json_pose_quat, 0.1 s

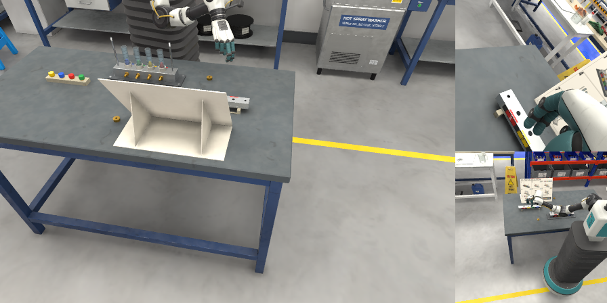R 528 -453 1031, 1 -2 -100, 64 -77 2, 44, tips 15 17 124, 23 76 125, 6 76 125, -10 40 66, -21 39 59. Base. Camera 928 -1563 1663, -23 66 -71, 94 34 1
{"arm": {"position": [0.528, -0.453, 1.031], "rotation": [0.009, 0.941, 0.338, 0.002], "gripper": 0.044, "thumb": [0.015, 0.017, 0.124], "index": [0.023, 0.076, 0.125], "middle": [0.006, 0.076, 0.125], "ring": [-0.010, 0.040, 0.066], "little": [-0.021, 0.039, 0.059]}, "base": [0.000, 0.000, 0.000]}

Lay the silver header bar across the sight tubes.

{"arm": {"position": [0.522, -0.484, 1.019], "rotation": [0.009, 0.956, 0.292, 0.001], "ring": [-0.010, 0.040, 0.065]}}
